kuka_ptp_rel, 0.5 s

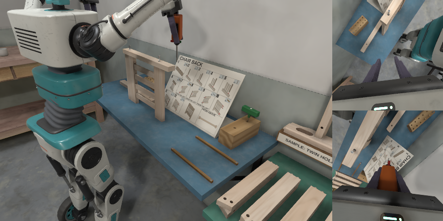R joints 138 40 -117 97 -70 94 -57, 478 -258 378, 19 -18 -97, 95 27 13, 42. L joints 129 54 -93 106 -50 103 -2, 354 208 406, -6 -17 -98, -88 -46 13, 50. Torso joints 398. Base. Camera -370 -837 563, 69 53 -49, 61 -79 1

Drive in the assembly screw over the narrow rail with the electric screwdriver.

R: PTP_REL {A1 -0.01, A2 -0.06, A3 0.01, A4 -0.03, A5 0.01, A6 0.01, A7 0.01}
R: GRIP(31.8)
L: PTP_REL {A1 -2.69, A2 4.46, A3 -4.24, A4 1.78, A5 3.41, A6 -8.19, A7 13.38}
